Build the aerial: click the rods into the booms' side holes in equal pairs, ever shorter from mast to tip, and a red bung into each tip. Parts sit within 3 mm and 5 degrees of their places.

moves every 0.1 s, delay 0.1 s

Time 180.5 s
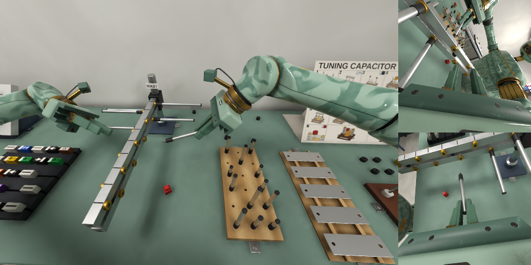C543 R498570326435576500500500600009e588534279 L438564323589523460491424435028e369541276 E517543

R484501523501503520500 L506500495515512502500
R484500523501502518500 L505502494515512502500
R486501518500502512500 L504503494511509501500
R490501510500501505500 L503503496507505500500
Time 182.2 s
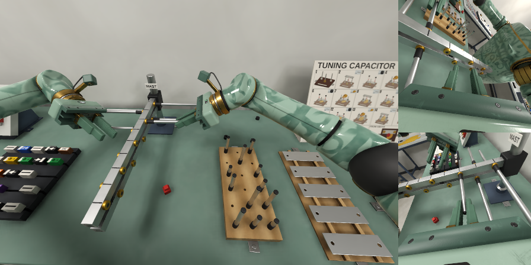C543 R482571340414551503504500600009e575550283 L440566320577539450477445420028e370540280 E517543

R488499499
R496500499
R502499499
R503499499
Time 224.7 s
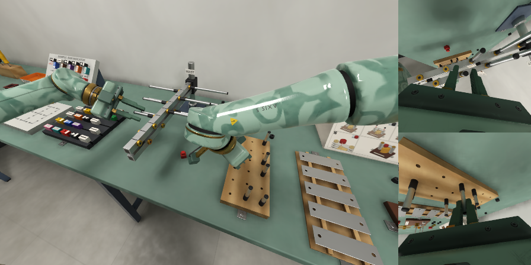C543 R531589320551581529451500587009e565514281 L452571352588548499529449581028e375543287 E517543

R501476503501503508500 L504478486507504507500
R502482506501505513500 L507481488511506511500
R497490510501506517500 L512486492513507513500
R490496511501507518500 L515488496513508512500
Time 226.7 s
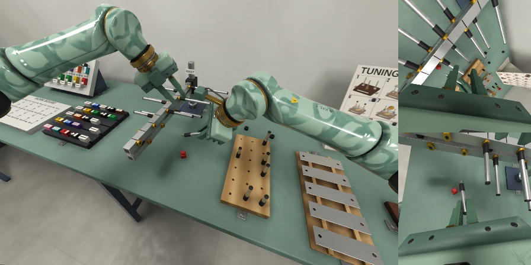C543 R500578334451580534514468594009e588548278 L485558355550585516583448517028e398531309 E517543

R481501506502505519500
R481501506501504518500
R481502506501503515500
R482502505501503510500
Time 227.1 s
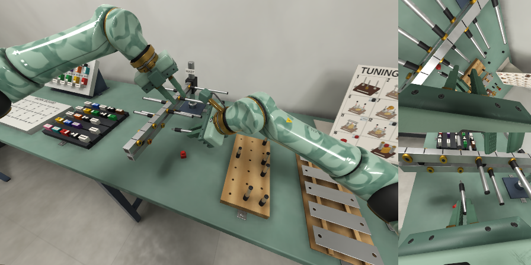C543 R492579337432561540530473592009e587562276 L485558355550585516583448517028e398531309 E517543

R489502503501502505500
R496500500
hold
hold
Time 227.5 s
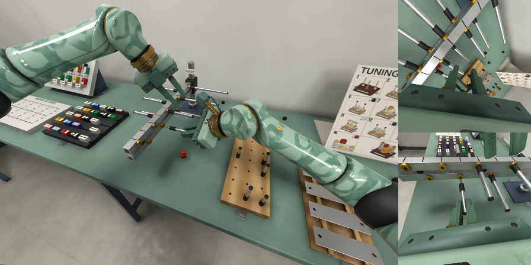C543 R488580339429556543534474591009e584567275 L485558355550585516583448517028e398531309 E517543

R498498500
R495497501
R492497503
R489499504
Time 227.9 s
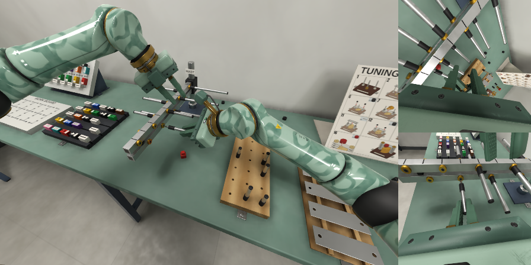C543 R487579339429556542534474591009e583567275 L485558355550585516583448517028e398531309 E517543

R487499504
R487499504
R488499503
R487499504
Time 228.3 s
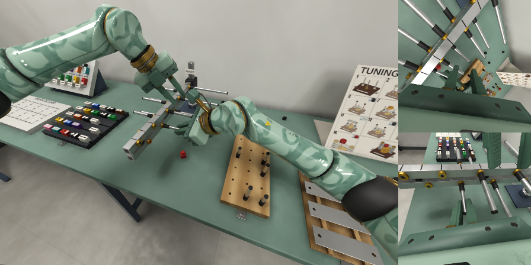C543 R482579341429556542534474591009e579566277 L485558355550585516583448517028e398531310 E517543

R487499504
R489499504
R496499501
R503499499
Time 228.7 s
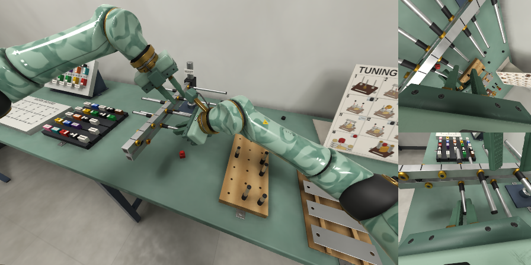C543 R481579341429557542533475591009e577566278 L484558355550585516584448517028e398531310 E517543

R503499498
R502499498
hold
hold
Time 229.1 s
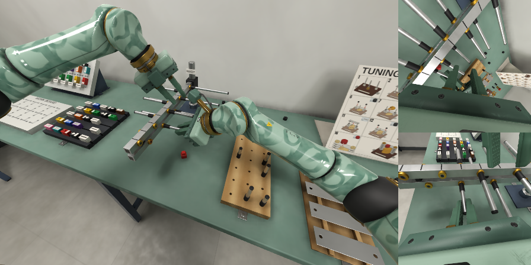C543 R483579341429556543534474590009e580566277 L485558355550585516583448517028e398531309 E517543

R502499499500500500519
hold
hold
hold
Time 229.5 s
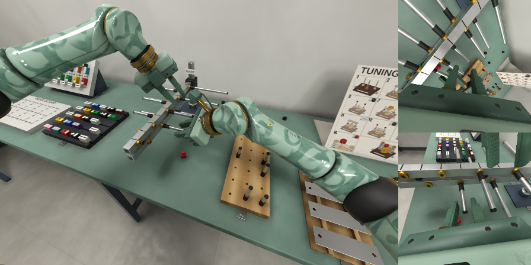C543 R483579341429556543534474590028e580566277 L485558355550585516583448517028e398531309 E517543

R500498498
R505493495 L500499499
R513486491
R524479483500500498500 L502497499
R533474476499500496500e531485491 L506497500
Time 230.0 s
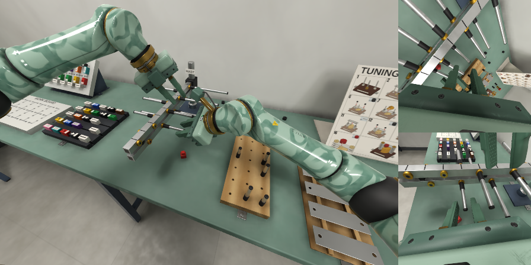C543 R486576339429556543534474590028e583565276 L485558355550585516583448517028e398531309 E517543

R539475471498500493500 L523499502502504502500
R543480470498500489500 L541503505505507504500
R546483470497501487500 L552507505508510506500
R546484471496501487500 L554509504510511507500e548490518
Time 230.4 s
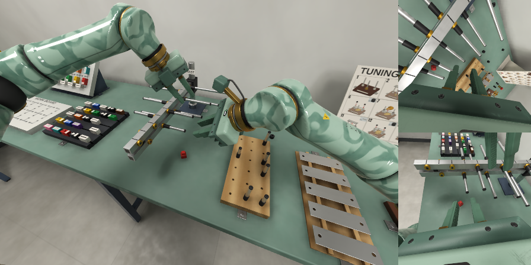C543 R501567328435563542532472591028e597557272 L494558356549586516586449511028e406530314 E517543

R547484471495502487500 L555510501511511508500
R548485472494503487500 L555512499512510508500
R550485474493503487500 L555513497512509508500
R551485475493503487500 L555513496513509508500
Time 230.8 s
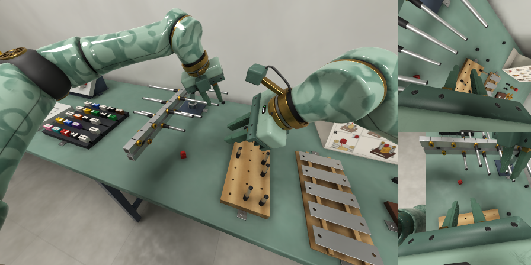C543 R521560316449576540530472591028e610544264 L517563357542588521591459491028e427526320 E517543

R552486477492504487500 L554513493514508508500
R552487479491505486500 L553515491514506509500
R554486482490505486500 L552516489515505510500
R555486484490505487500 L549517487515504510500
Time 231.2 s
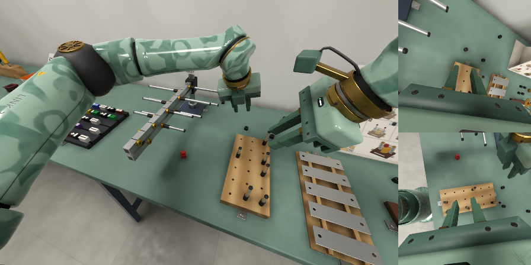C543 R543555306467588533531477592028e619532253 L540569355533588534593475474028e451524320 E517543

R556486486489506487500 L545521484515504510500
R556487489488506486500 L539526484514503509500
R556487494488505487500 L526530487510502506500
R552487499489505489500 L512532491505500503500
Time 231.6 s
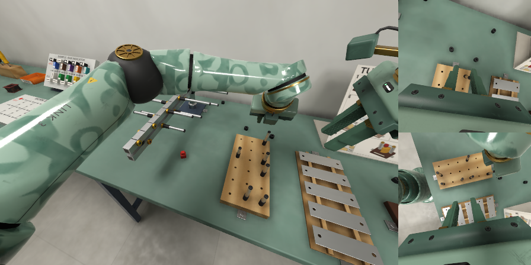C543 R563550301484596523534484593028e623521243 L557577349524584548594493466028e475525313 E517543

R537491501493503493500 L503527495502500501500
R521494502497501496500 L500521497
R509497501 L499511498
hold
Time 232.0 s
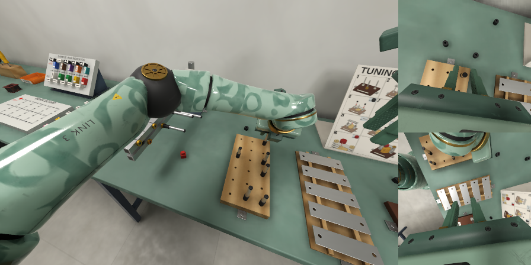C543 R582546300497599510537491593028e623515239 L562590346520582554594500465028e481530311 E517543

hold
hold
L499499499500500500472
hold
L500499500
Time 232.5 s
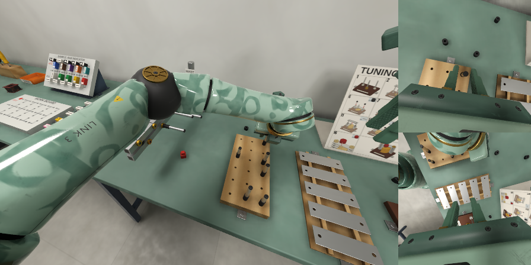C543 R583546300498599510537491592028e623515239 L562591346520582554594499465028e480531311 E517543

hold
L500494499
L499485500
L493476499499498499500
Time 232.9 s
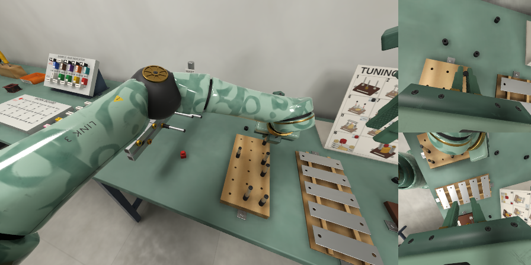C543 R583546300498599510537491592028e623515239 L562591346520582554594500465009e480531311 E517543

L481471498496496499500e481483507
L472471497492493498500e474483510
L467476498488489498500e472487510
L466482499485487498500e473491509
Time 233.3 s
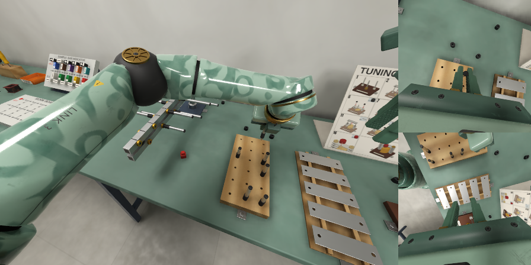C543 R583546301498599510537491592028e623515239 L557581346520584551595497469009e473524314 E517543

L466484500484487498500e473492508
R498500499 L466485499485487497500
R496502497 L465486498485487497500
R487509493499501496500 L464487499484487498500
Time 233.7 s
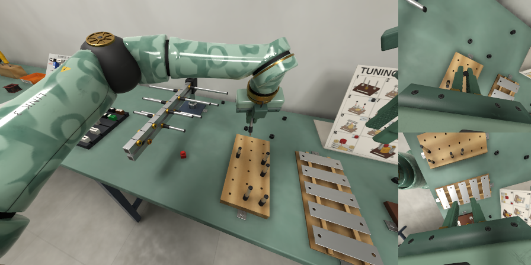C543 R583546300498599510537491592028e623515239 L543573345515592536599489488009e461520317 E517543

R473519487496501490500 L464488499484487498500
R464526485494502485500 L464489499485486498500
R462528486493502484500 L463490500485487498500
R463528488492503484500 L464490500485487497500
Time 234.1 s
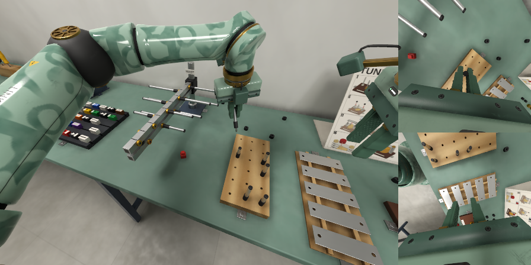C543 R573553296511599506537491592028e619514246 L526567345514598516598484513009e449519319 E517543

R464527490492504484500 L464491499485487497500
R465526492492504484500 L464492499485487498500
R466526494491504484500 L464492499485487498500
R468525496490505484500 L464493499485487497500
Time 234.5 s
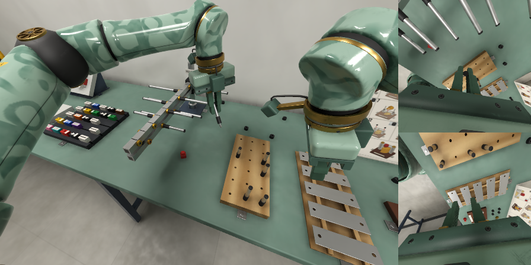C543 R558565292534594493540493591028e604512263 L511563345517599497593485534009e436520320 E517543

R469524496490505485500 L464493498485487497500
R470524497490505486500 L464493498485488498500
R472524498489506486500 L464493498485488498500
R475525500491505488500 L464495499485487498500
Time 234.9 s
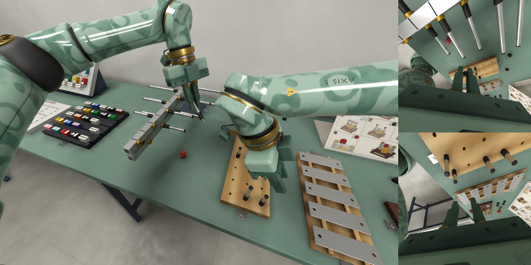C543 R544576291553581476546497589028e581514278 L496560345523595479584491554009e423522318 E517543

R477529502494503492500 L463496499485487498500
R483528503497501496500 L464496498485487497500
R491522503 L465496498485487497500
R496512502 L465497498485488498500
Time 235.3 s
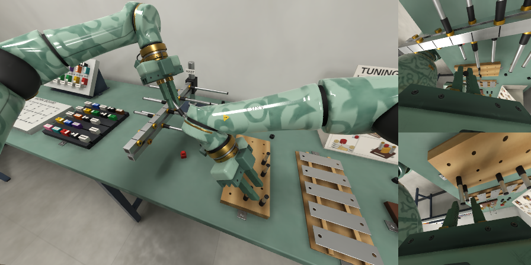C543 R535588291562570464551500586028e563523284 L480559344532587464572502570009e411525315 E517543

R499505500500500501500 L465499498485488498500
L465500498485487498500
L464502499485487498500
L465504499485488498500
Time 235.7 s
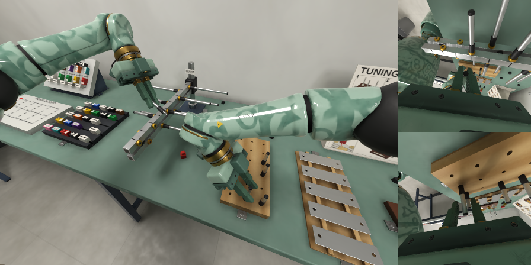C543 R534591292562570464550500586028e561525285 L465558344543577453558517580009e401528311 E517543

L466506498485488497500
L468511498485487497500
L471517498486487498500
L479525497486488498500
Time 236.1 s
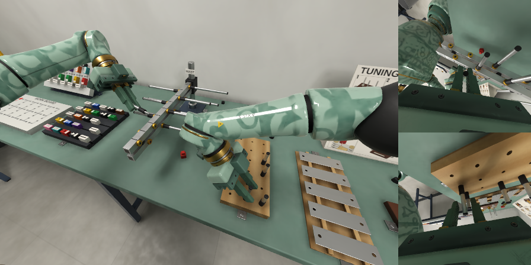C543 R534591292561570464550500586028e561525285 L451561344556563446544533584009e393533306 E517543

L488533495487489498500
L496535495490491499500
L503528496495495499500
L505518497498498500500
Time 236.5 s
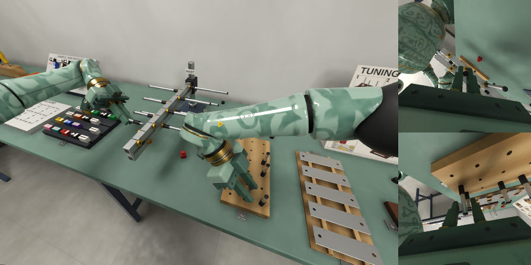C543 R534591292561570464550500586028e561525284 L444572343566552445532546583009e389540303 E517543

L503508498
hold
hold
hold
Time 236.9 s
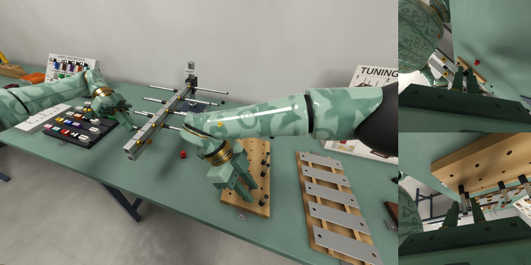C543 R534591292561570464550500586028e561525285 L446579342567550446530549582009e389543303 E517543

L502499498
L504499497
L507499496
L510499496
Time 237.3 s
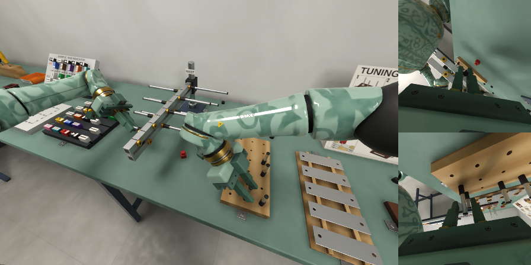C543 R534591292561570464550500586028e561525285 L447579341567550446530549582009e389543303 E517543

L513499495
L514499494
L513499494
L513499494
